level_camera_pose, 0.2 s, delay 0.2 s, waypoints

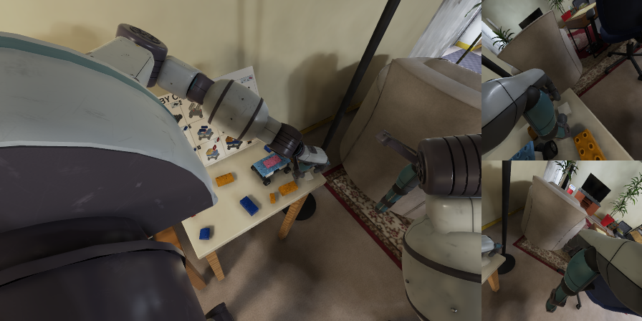R 381 457 246, 0 100 0, 85 0 52, 119, tips 21 -14 152, 30 130 154, 6 130 155. L 256 691 452, 5 100 2, -94 6 -33, 22, tips 24 -29 133, 25 -88 135, 8 -55 93. Base. Head 58 53. Camera 1457, 0 80 60, 100 0 0
R595614312500600500585500552119t500500500i500500500m500500500 L564673363505600502406506467022t500500500i500500500m500500500 B500500500 E500500

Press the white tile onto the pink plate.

L564677363505600502406506466022t500499500 B500500499 E499500
